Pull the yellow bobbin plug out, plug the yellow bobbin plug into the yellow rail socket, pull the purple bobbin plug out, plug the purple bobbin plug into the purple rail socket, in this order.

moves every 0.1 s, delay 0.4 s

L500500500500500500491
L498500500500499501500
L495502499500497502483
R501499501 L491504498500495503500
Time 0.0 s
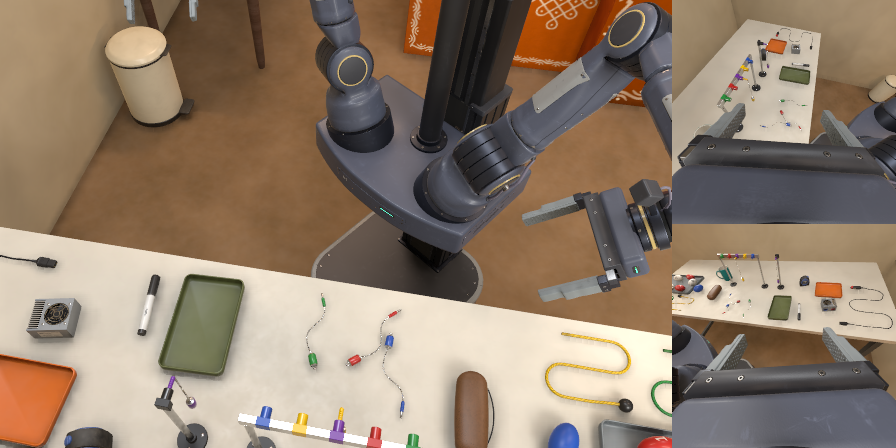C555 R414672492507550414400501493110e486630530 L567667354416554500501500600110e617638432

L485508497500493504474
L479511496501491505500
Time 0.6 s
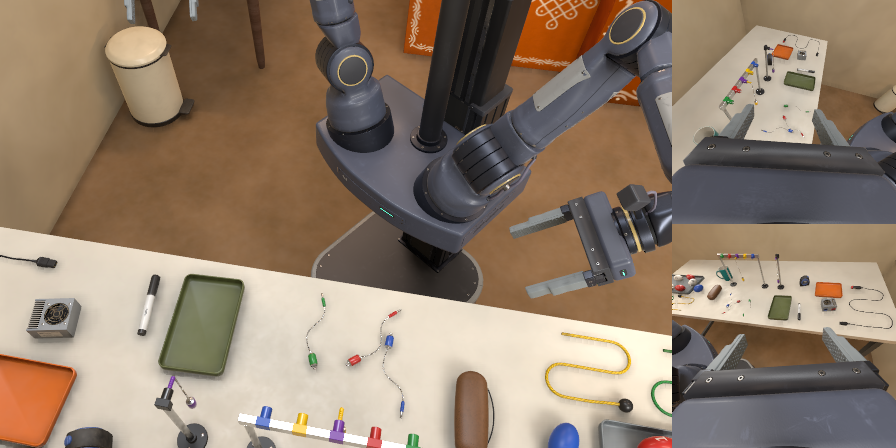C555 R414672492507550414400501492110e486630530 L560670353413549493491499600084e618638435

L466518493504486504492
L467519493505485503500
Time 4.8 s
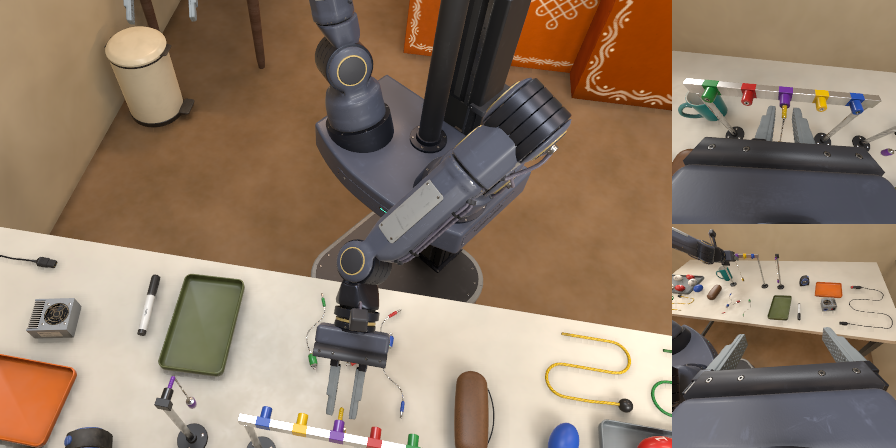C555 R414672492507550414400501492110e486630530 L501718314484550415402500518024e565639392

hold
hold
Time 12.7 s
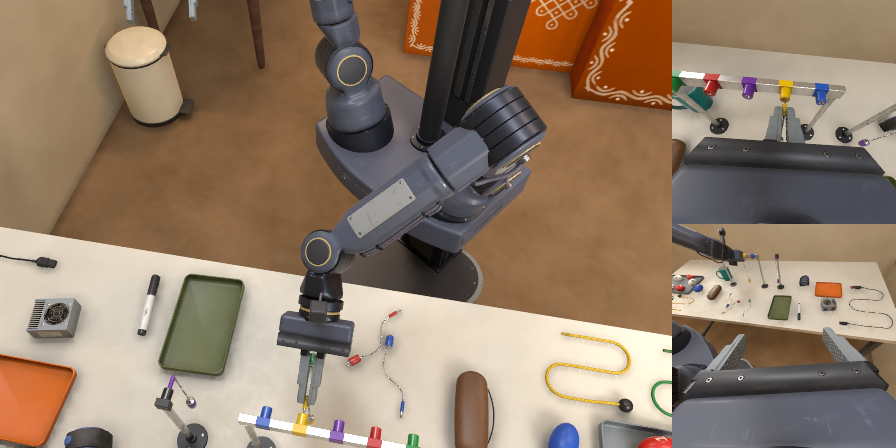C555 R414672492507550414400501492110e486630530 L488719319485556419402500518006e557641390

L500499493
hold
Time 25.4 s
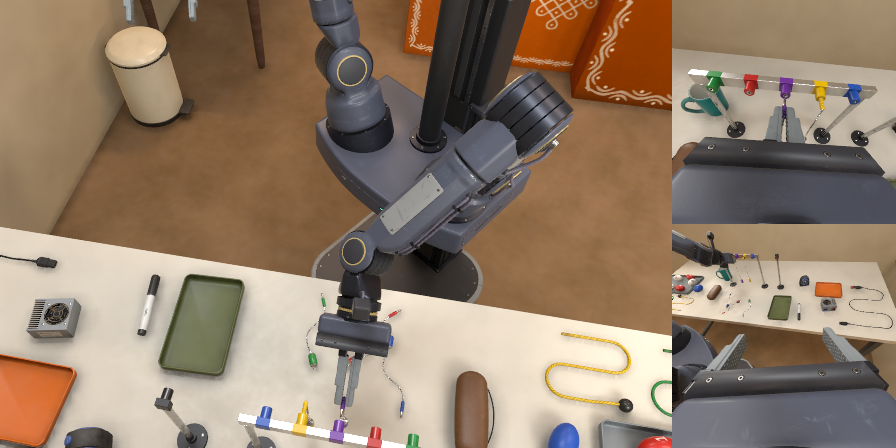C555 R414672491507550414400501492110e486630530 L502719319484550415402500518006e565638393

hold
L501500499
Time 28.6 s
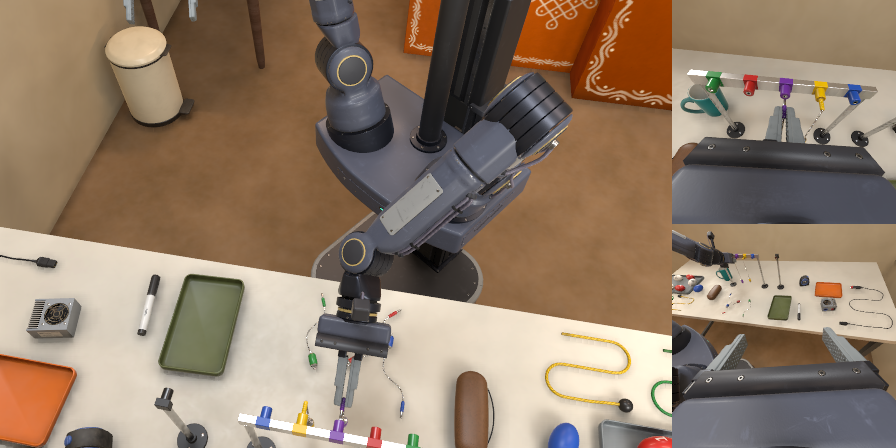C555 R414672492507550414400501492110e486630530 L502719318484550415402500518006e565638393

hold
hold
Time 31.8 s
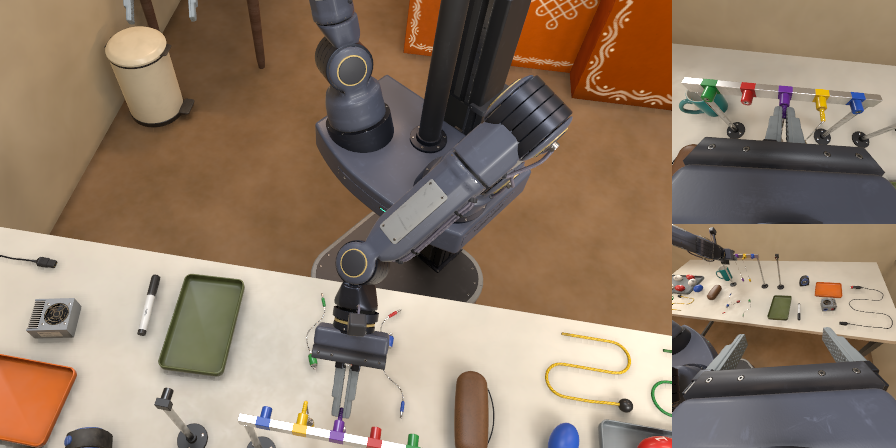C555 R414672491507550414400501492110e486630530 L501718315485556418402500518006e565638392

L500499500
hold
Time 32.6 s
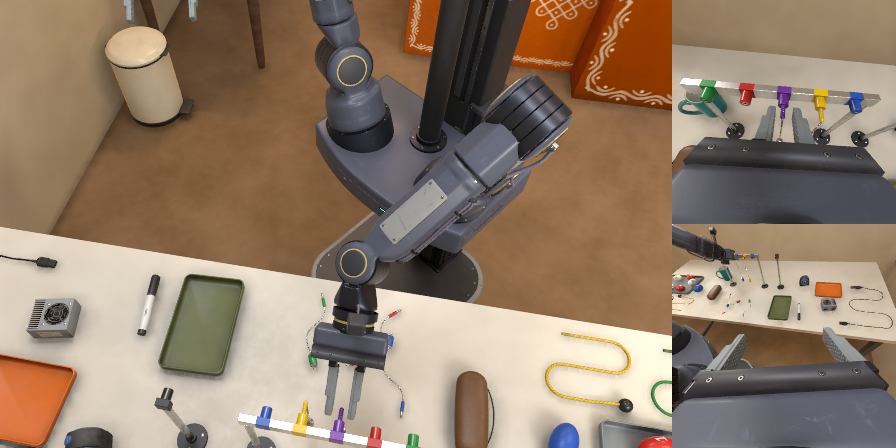C555 R414672492507550414400501493110e486630530 L501718314485556418402500519024e565638392

L506491527500500500531
L507488535
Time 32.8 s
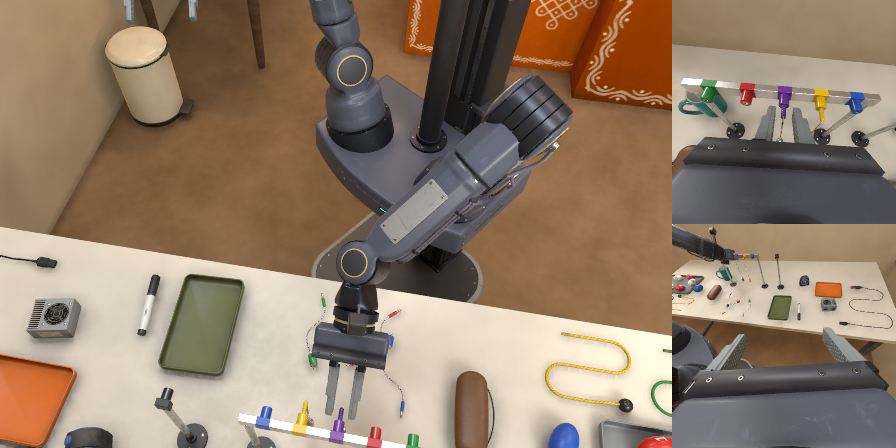C555 R414672491507550414400501492110e486630530 L501718315485556418402500518024e565638393

L508485539500500500538
L508485537
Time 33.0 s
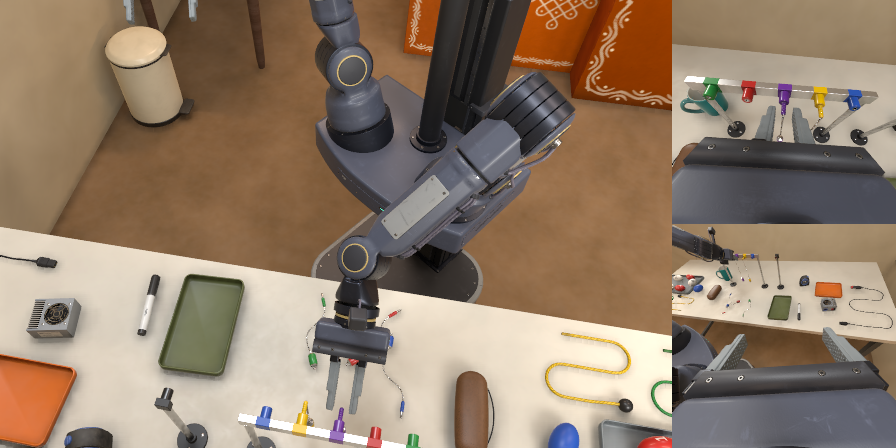C555 R414672491507550414400501492110e486630530 L501717317485556418402500519024e566638393

L507487532
L505491523
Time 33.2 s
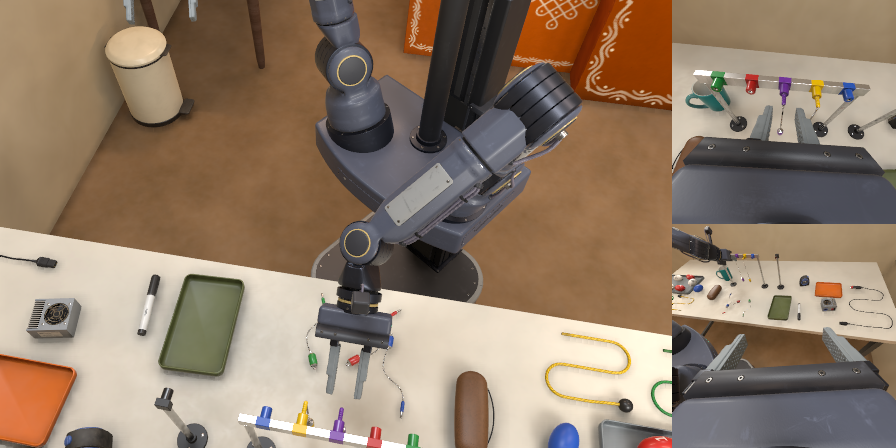C555 R414672491507550414400501492110e486630530 L503714325485556418402500519046e570635398

L503494515
L503497506
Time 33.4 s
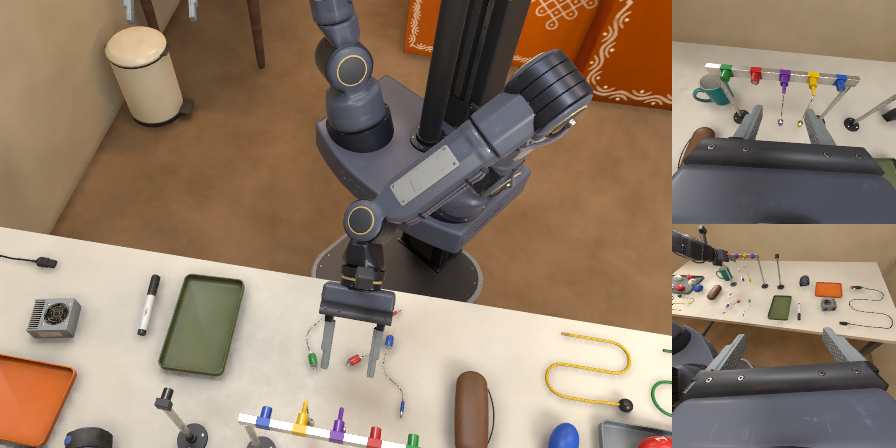C555 R414672492507550414400501492110e486630530 L504711333484555418402500519070e574633402

hold
hold
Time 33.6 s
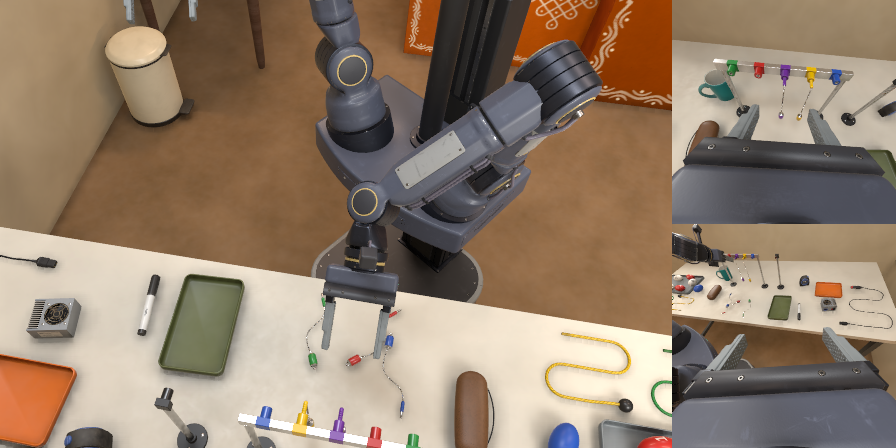C555 R414672492507550414400501492110e486630530 L505709339484555418402500519070e576632404

hold
hold
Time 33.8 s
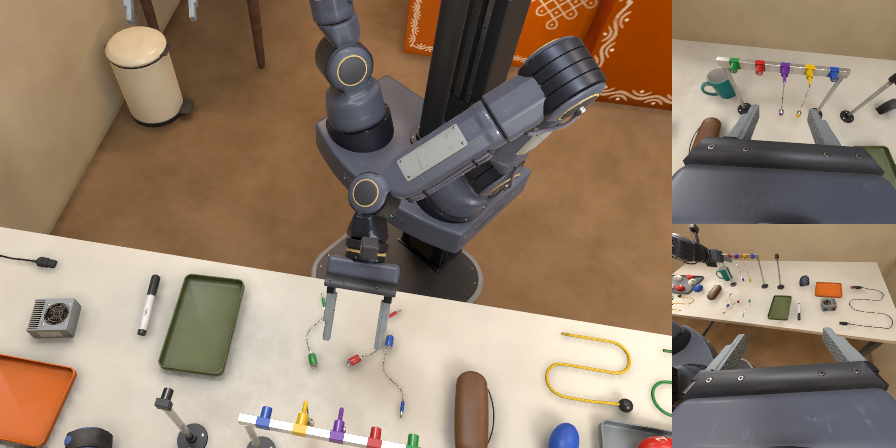C555 R414672491507550414400501492110e486630530 L505709340485556418402500519070e577632404

hold
hold
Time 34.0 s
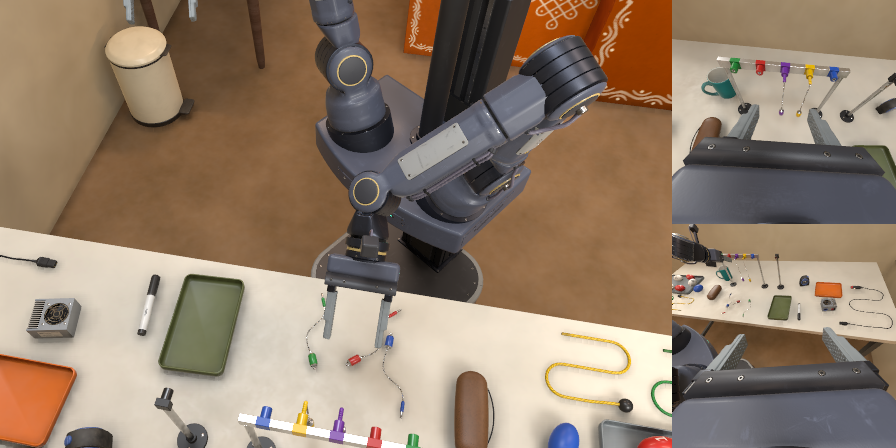C555 R414672491507550414400501492110e486630530 L506709340485556418402500519070e577632405

hold
hold
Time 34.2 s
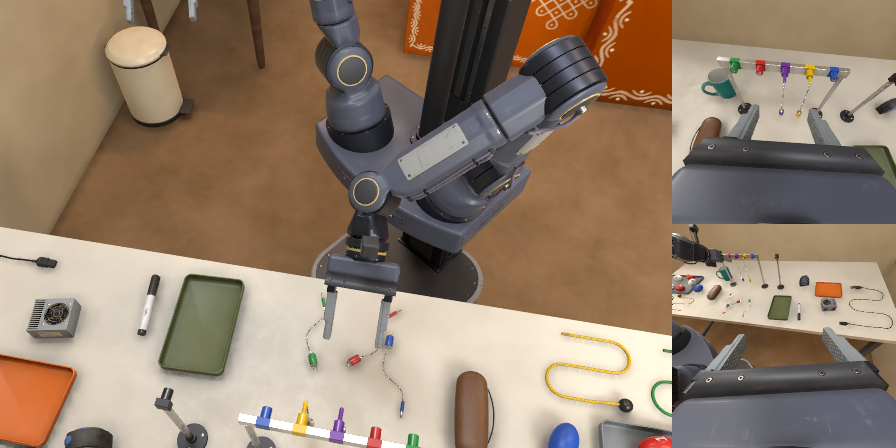C555 R414672491507550414400501492110e486630530 L506709340485556418402500519070e577632405

hold
hold
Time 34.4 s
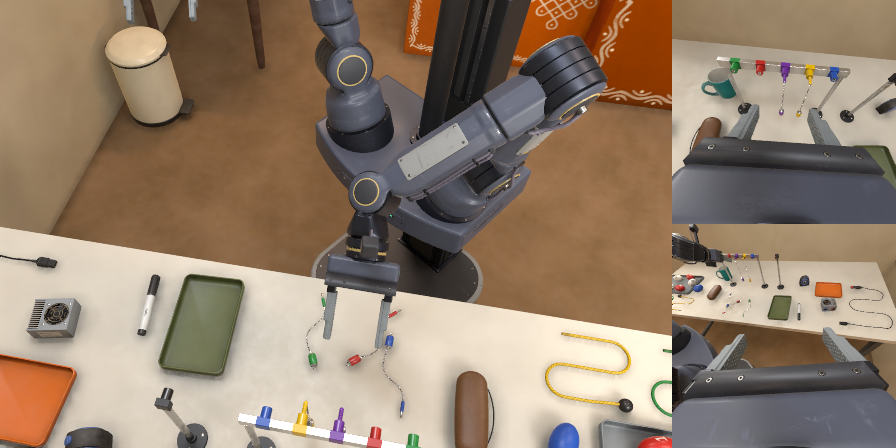C555 R414672491507550414400501492110e486630530 L506709340485556418402500519070e577632405

hold
hold
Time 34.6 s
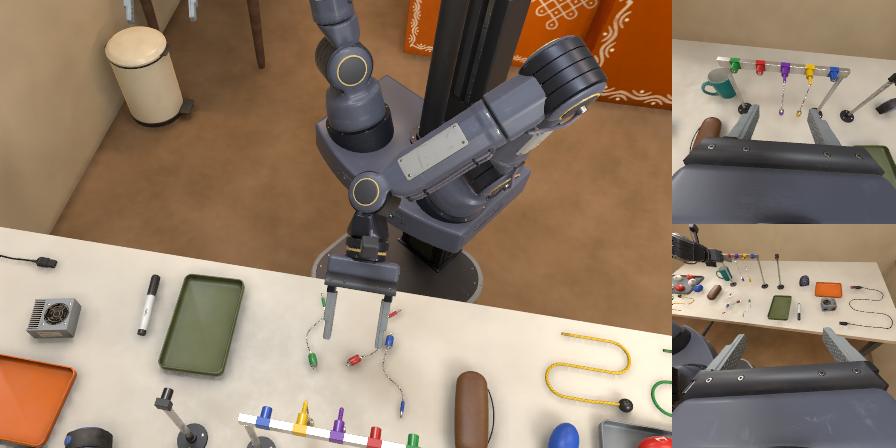C555 R414672491507550414400501492110e486630530 L506709340485556418402500519070e577632405

done
